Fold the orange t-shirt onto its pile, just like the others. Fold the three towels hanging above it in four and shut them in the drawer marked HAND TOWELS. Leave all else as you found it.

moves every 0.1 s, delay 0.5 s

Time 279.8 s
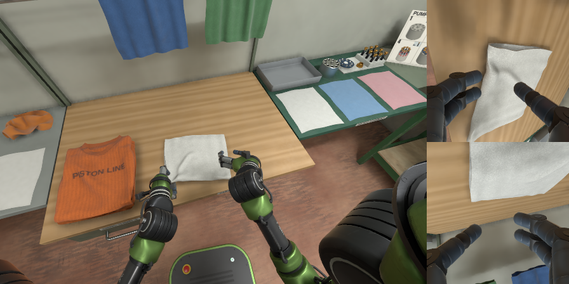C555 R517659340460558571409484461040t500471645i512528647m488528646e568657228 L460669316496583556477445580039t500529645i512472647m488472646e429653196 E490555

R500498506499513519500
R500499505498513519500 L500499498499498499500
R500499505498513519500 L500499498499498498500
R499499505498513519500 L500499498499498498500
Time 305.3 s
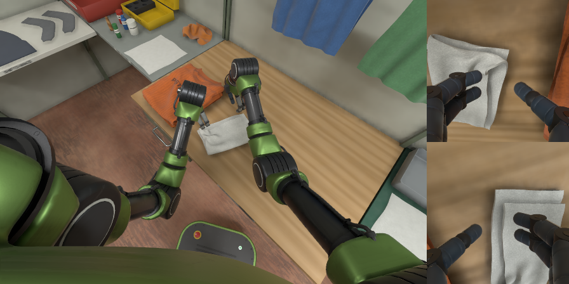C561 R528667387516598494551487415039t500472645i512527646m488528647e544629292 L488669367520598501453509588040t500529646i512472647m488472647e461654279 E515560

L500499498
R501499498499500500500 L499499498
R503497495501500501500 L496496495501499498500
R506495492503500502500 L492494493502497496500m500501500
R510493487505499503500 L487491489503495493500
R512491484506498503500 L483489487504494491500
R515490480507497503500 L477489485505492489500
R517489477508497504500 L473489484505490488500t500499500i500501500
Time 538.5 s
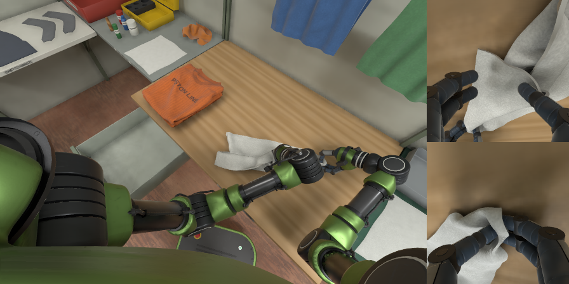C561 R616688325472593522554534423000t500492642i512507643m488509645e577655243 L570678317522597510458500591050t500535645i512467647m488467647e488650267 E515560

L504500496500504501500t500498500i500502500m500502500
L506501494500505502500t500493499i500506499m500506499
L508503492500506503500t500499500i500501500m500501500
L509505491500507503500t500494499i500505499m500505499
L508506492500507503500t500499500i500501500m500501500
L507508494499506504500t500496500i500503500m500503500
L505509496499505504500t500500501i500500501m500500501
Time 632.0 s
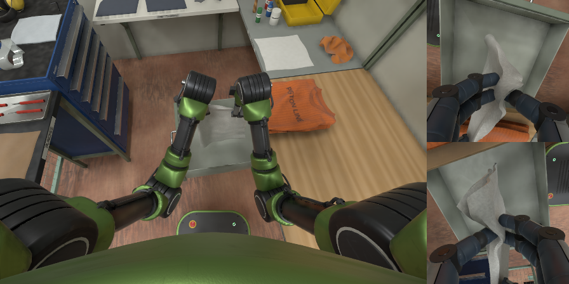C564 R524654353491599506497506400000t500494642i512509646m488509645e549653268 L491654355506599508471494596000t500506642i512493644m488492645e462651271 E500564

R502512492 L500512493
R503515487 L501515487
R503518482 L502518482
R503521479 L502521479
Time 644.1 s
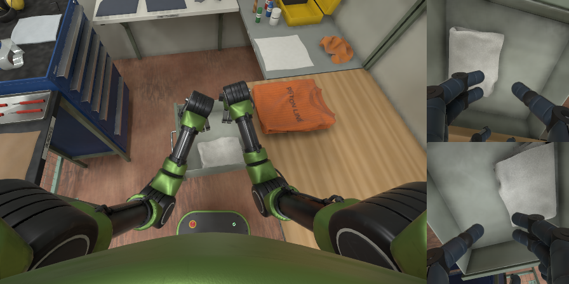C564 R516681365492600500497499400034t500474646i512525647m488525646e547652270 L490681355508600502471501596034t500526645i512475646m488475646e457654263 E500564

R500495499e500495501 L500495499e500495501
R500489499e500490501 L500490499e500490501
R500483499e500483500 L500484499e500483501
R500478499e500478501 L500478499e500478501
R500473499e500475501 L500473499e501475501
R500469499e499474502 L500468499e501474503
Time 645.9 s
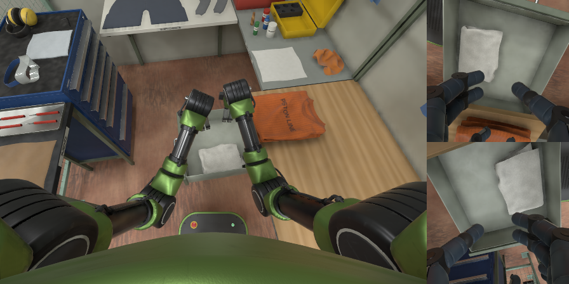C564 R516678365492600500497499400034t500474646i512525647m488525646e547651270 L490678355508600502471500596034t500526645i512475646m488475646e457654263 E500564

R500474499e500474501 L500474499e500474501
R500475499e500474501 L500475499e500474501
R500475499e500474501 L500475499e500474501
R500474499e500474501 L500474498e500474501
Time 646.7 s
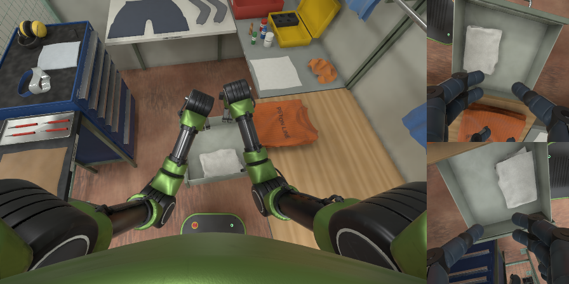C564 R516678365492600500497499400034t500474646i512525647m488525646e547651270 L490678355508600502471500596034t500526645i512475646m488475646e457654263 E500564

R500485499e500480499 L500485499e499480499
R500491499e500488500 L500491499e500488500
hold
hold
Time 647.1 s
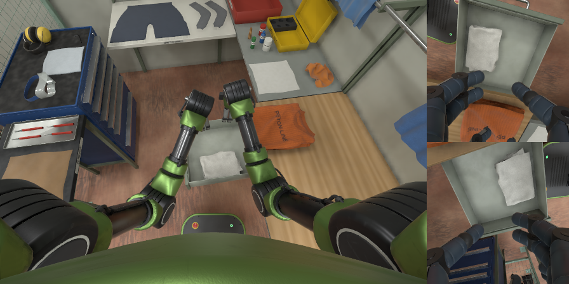C564 R516678365492600500497499400034t500474646i512525647m488525646e547651270 L490678354508600502471500596034t500526645i512475646m488475646e457654263 E500564

hold
B500500498
B501501493
B502502486
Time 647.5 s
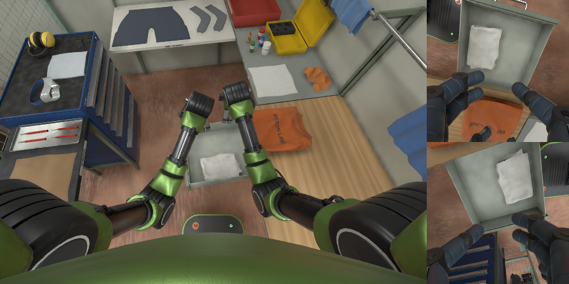C564 R516680365492600500497500400034t500474646i512525647m488525646e547651270 L490680355508600502471500596034t500526645i512475646m488475646e457653262 E500564

B502503478
B503504470
B504506463
B505507457
B505507450
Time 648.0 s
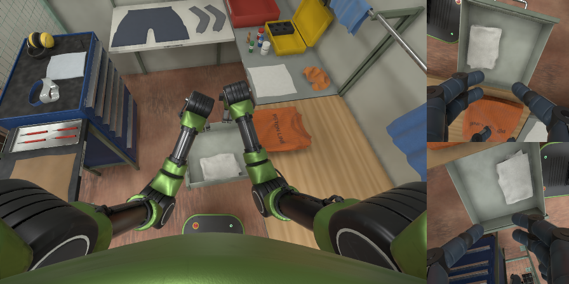C564 R516680365492600500497499400034t500474646i512525647m488525646e547652270 L491680355508600502471500596034t500526645i512475646m488475646e457654263 E500564

B506507444
B506509439
B507510434
B508510430
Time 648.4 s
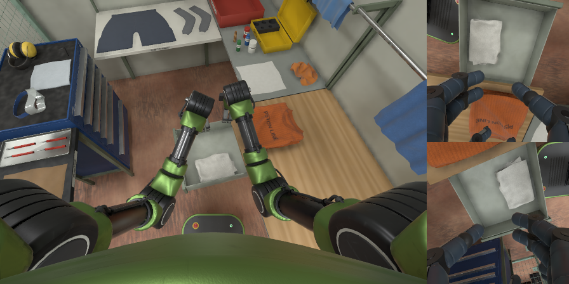C564 R516680365492600500497500400034t500474646i512525647m488525646e547652270 L490680355508600502471500596034t500526645i512475646m488475646e457654263 E500564

B509510426
B509511422
B509511419
B509511418
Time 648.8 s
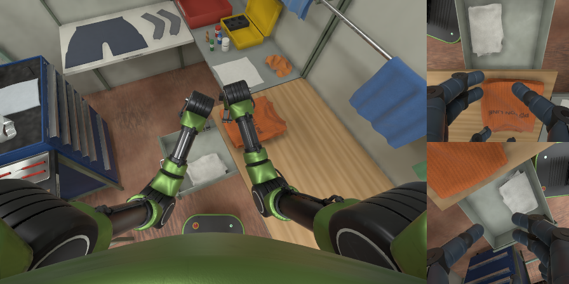C564 R516680365492600500497499400034t500474646i512525647m488525646e547652270 L491680355508600502471500596034t500526645i512475646m488475646e457654263 E500564

R500499498 L500499498 B509511417
B509512416
B509512415
B509511416
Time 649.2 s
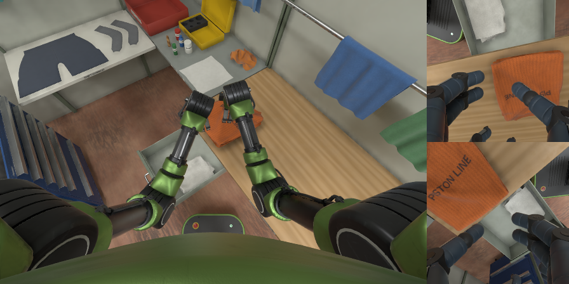C564 R517680365492600500497499400034t500474646i512525647m488525646e547652270 L491680355508600502471500596034t500526645i512475646m488475646e457654263 E500564

B509511418
B509511420
B509511422
B508511426
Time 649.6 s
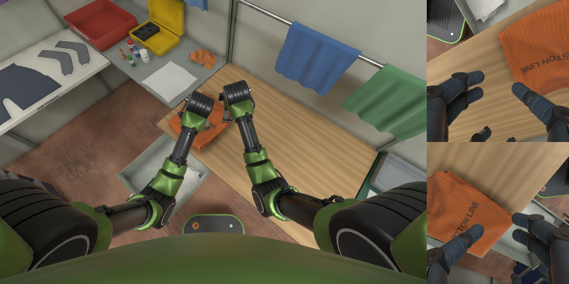C564 R516680365492600500497499400034t500474646i512525647m488525646e548652269 L490680354508600502471500596034t500526645i512475646m488475646e458654264 E500564

B508510430
B507509434
B507508439
B506508445
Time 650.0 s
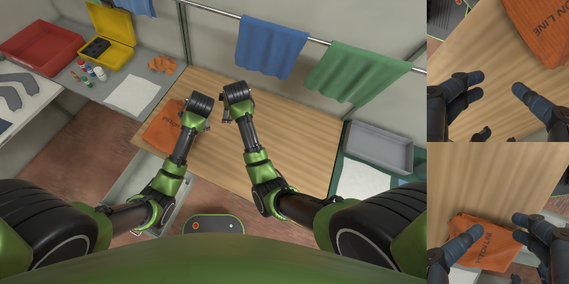C564 R516680365492600500497499400034t500474646i512525647m488525646e547652270 L490680355508600502471500596034t500526645i512475646m488475646e457654262 E500564

B505507451
B504506457
B504505464
B503504471
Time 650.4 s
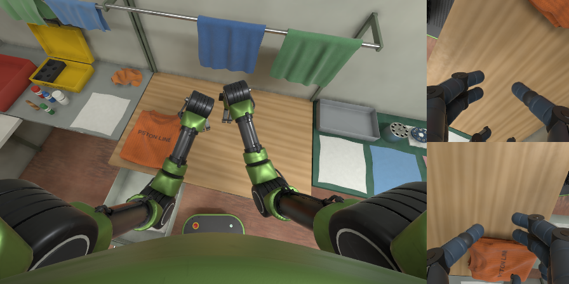C564 R516680365492600500497499400034t500474646i512525647m488525646e547652270 L490680354508600502471500596034t500526645i512475646m488475646e457654262 E500564

B502503478
B501502486
B501501493
hold
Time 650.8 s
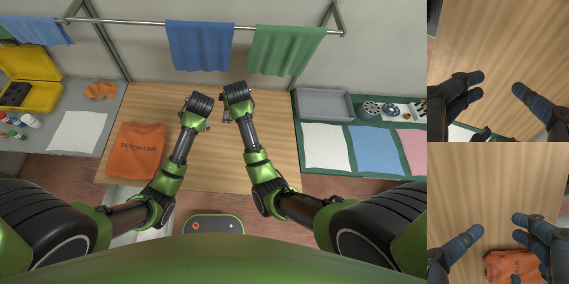C564 R516680365492600500497499400034t500474646i512525647m488525646e547652270 L490680354508600502471500596034t500526645i512475646m488475646e457654262 E500564

hold
hold
E501488
E505463
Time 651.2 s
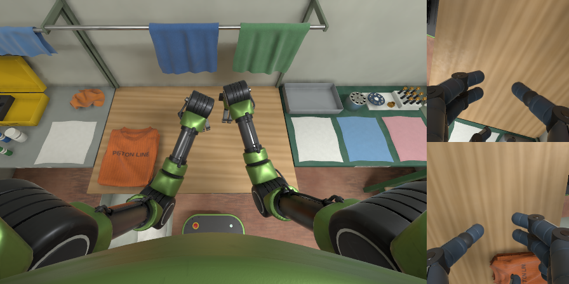C564 R516680365492600500497499400034t500474646i512525647m488525646e547652270 L490680354508600502471500596034t500526645i512475646m488475646e457654262 E500564

E509436
E511420
E510427
E506452
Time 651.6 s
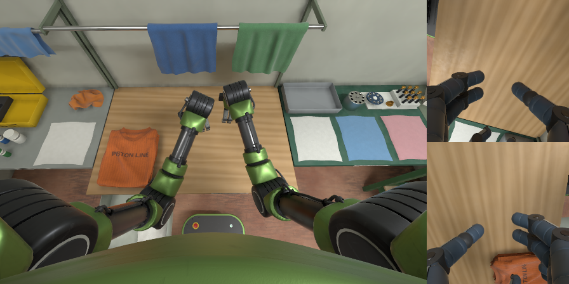C564 R516680365492600500497499400034t500474646i512525647m488525646e547652270 L490680354508600502471500596034t500526645i512475646m488475646e457654262 E500564

hold
hold
hold
hold
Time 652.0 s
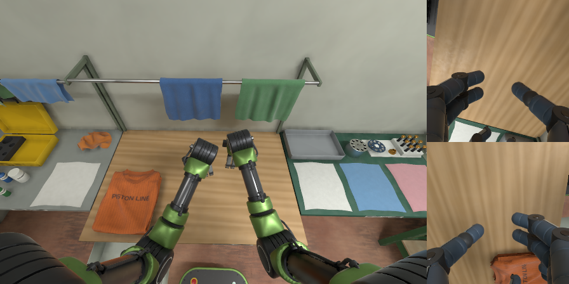C550 R521686361492600500494499400034t500474646i512525647m488525646e548657265 L494686352508600502474500596034t500526645i512475646m488475646e458660261 E502549

hold
hold
R500498499 L499498499
R499496499t500499500 L498496500t500501500i500499500m500499500
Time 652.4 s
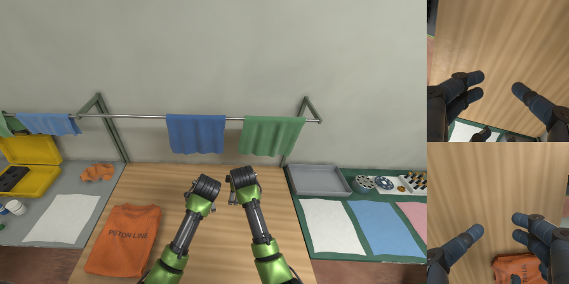C543 R523689360492600500492499400034t500474646i512525647m488525646e549660264 L496689351508600502475500597034t500526645i512475646m488475646e459663260 E503542

R498492499501500500500 L497493501501500500500
R497489499501500499500i500501500m500501500 L495489502501501501500
R497485499502501499500 L493485503502501501500t500501500i500499500
R496481500502501499500t500499500m500502500 L491481505502501501500t500501500i500499500m500499500
R495477501503501499500i500501500 L489477507502501501500t500501500
R494474502503501498500t500498500i500501500 L488474509503501502500t500501500i500499500m500498500
R493470503503501498500i500501500 L486470511503501502500t500501500i500499500m500499500
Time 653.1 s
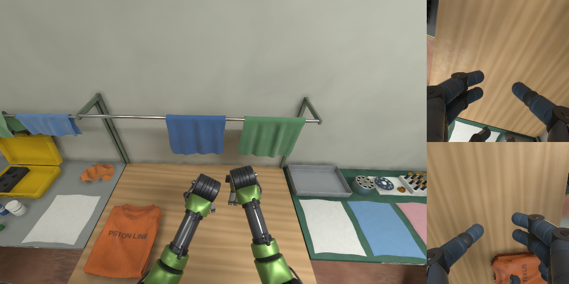C543 R522688360492600500492500400035t500473646i512525647m488525646e549660264 L496688351508600502475500597034t500526645i512475646m488475646e459663260 E503542

R492467504503501498500i500502500m500501500 L485467511503501502500t500501500i500498500m500499500
R492465506504501498500 L483464514503502502500t500501500m500499500
R492464507504501498500t500499500m500501500 L483464515503502502500t500502500
R493464508503501498500m500501500 L483464516504502502500t500501500m500499500
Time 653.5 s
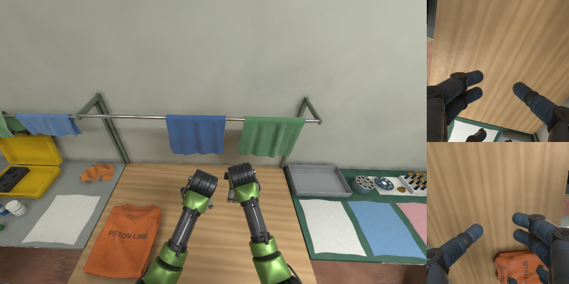C543 R521682361493600503491502400037t500472646i512526647m488527647e548660265 L493682353507600504476497597037t500528645i512474646m488474646e459662262 E503542

R492463509503501498500i500501500m500502500 L483464516t500501500i500499500m500499500
R492464510503501498500 L483464517503501502500t500501500m500499500
R492464511503501498500t500499500i500501500 L483464517503501502500i500498500m500498500
R493465512503501498500i500501500 L483465517503501502500t500501500i500499500
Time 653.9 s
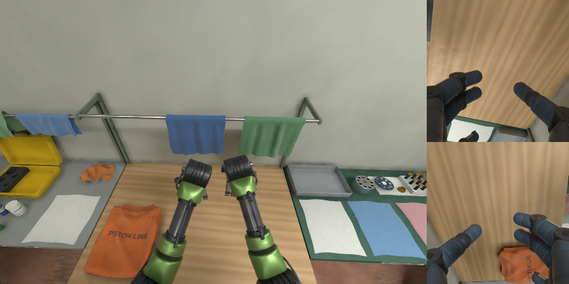C543 R518670362495600507490507401040t500471646i512528647m488528647e545658269 L487670358505600508478493597039t500529645i512472646m488472647e460660267 E503542

R493466512503501498500t500498500i500502500m500501500 L483465518503501501500t500501500i500499500
R493466512503500499500 L483466519503501501500t500501500i500499500
R493467513502500499500m500501500 L483466519t500502500m500499500
R494467513502500499500m500501500 L484467519502501501500i500499500
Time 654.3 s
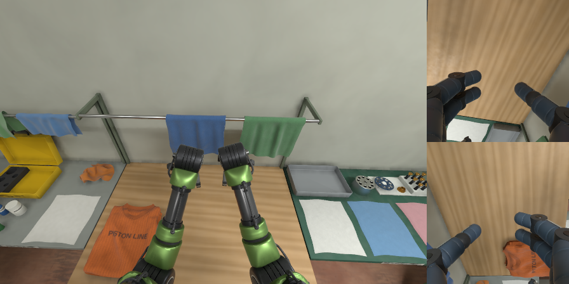C543 R516658366498599511489511401042t500470646i512529647m488529647e541654276 L481658364503599512480489597041t500530645i512471646m488471647e461657276 E503542

R494467514t500499500i500501500m500502500 L484467519502500500500i500498500m500498500
R493466515502500500500 L484467520502500500500
R493465516502500500500t500498500i500502500 L483465521502500500500t500501500
R492464518502500500500 L481464522
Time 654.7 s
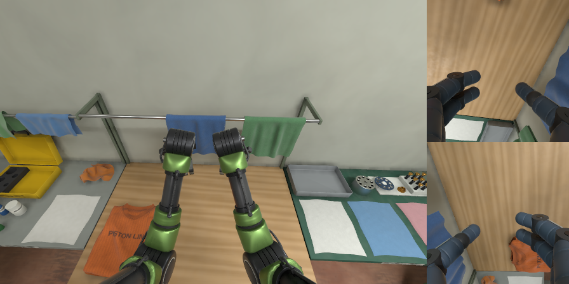C543 R514647370500599515488514402044t500469646i512530647m488530647e537648284 L476647370502599515481486597043t500531645i512470646m488470647e461653285 E503542

R493463521502500500500m500501500 L480462523502500500500t500502500i500499500m500499500
R493463523 L481463524
R493463525502500500500t500499500i500501500m500502500 L482464525502500500500i500498500m500498500
R494466526 L483467526
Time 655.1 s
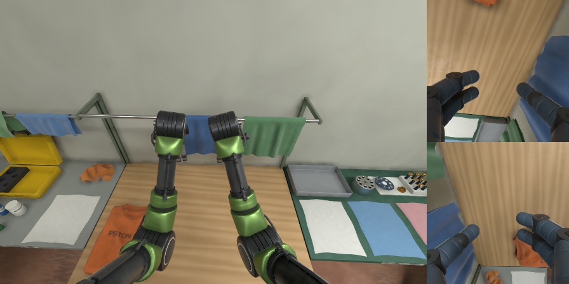C543 R511634376501599517489517402046t500468646i512531647m488531647e533641292 L469634378501599517482483597046t500532645i512469646m488469647e460646295 E503542

R495470527t500498500i500502500 L485470526t500501500
R497477527 L489476526
R499483528m500501500 L494482526501500500500t500502500i500499500m500499500
R501490528 L497490527
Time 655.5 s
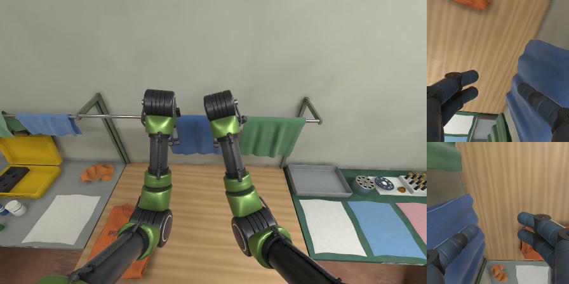C543 R508621384501598519489519402049t500467646i512532647m488532647e529631300 L462621387501598519482482597049t500534645i512468646m488468647e457637305 E503542

R502495528t500499500i500501500m500502500 L500495527i500498500m500498500
R502499527500500501500 L502499527500500500500
R503501526499500501500t500498500i500502500 L503501527499500500500t500501500
R503502525498500500500m500501500 L503502526498500500500m500499500
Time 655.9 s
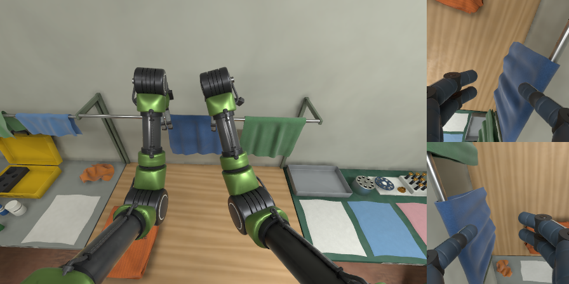C543 R506611393501598519489519403051t500465646i512533647m488533647e527619308 L457612395501598520482481597051t500534645i512467646m488467646e454626314 E503542

R502503523498500500500m500501500 L503503523498500500500t500502500i500499500m500499500
R502504520498500500500 L502504520498500500500t500501500
R502505517t500499500i500501500m500502500 L502504517498500500500t500502500i500498500m500498500
R502504513499500501500 L501504513t500501500
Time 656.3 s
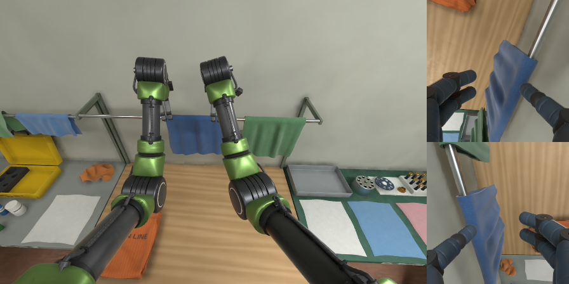C543 R505608404501598519489519403053t500464646i512534647m488535647e527611313 L455608407501598519482481597053t500536645i512465646m488465646e454619319 E503542

R502504510499500501500t500498500i500502500m500502500 L502504510499500501500t500501500i500498500
R502503506 L501503506t500501500
R501501504 L502501504
R501500501500500500500 L501500501500500500500
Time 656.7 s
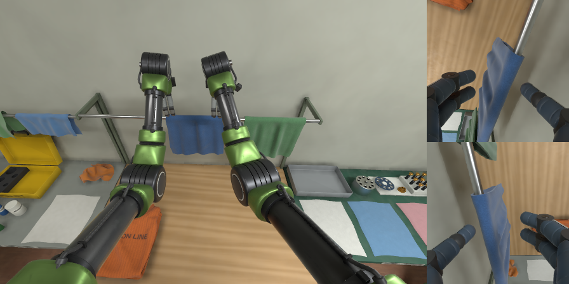C543 R506610413501599516489516402056t500463646i512536647m488536646e528602317 L456610416501599516482484597056t500537645i512464646m488464646e454612322 E503542

hold
R501499498
hold
hold
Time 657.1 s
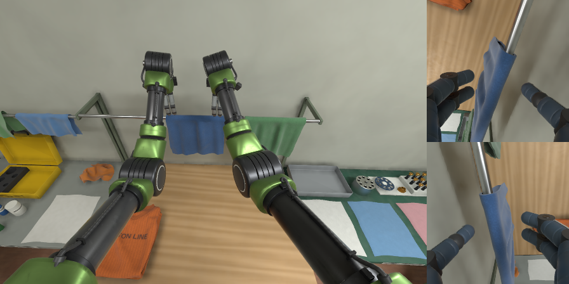C543 R506611418501599514488514402058t500462646i512537647m488537646e529597319 L456612420501599514482486597058t500538645i512463646m488463646e454609324 E503542

hold
hold
R502499497 L503499498
L503499497
R502499497
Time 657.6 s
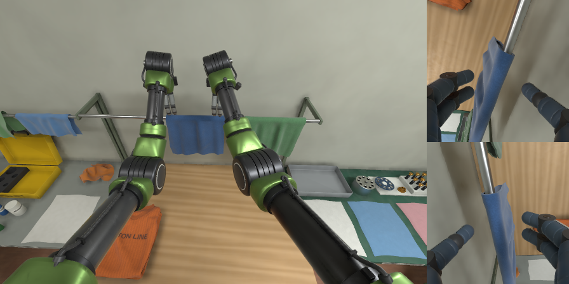C543 R506612419501599514488514402059t500461646i512538647m488537646e529596319 L456612421501599514482486597059t500539645i512463646m488463646e454608324 E503542

hold
L501498498
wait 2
R501500498 L501500499
R501501499t500501500i500499500m500499500 L501501499t500499500i500501500m500501500
